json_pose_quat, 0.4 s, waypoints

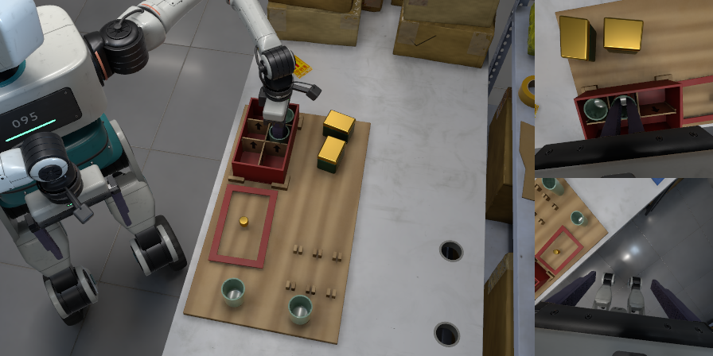R 373 17 261, 0 0 -100, 0 -100 0, 128. L 224 515 63, 0 0 -100, 75 -67 0, 12. Base. Camera 1016 66 1272, -48 25 -84, 50 87 -3
{"right": {"position": [0.373, 0.017, 0.261], "rotation": [0.001, -1.000, 0.001, -0.001], "gripper": 0.128}, "left": {"position": [0.224, 0.515, 0.063], "rotation": [0.000, -0.913, -0.408, 0.000], "gripper": 0.012}, "base": [0.000, 0.000, 0.000]}

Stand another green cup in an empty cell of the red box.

{"left": {"position": [0.224, 0.515, 0.054], "rotation": [0.000, -0.913, -0.408, -0.001], "gripper": 0.006}}
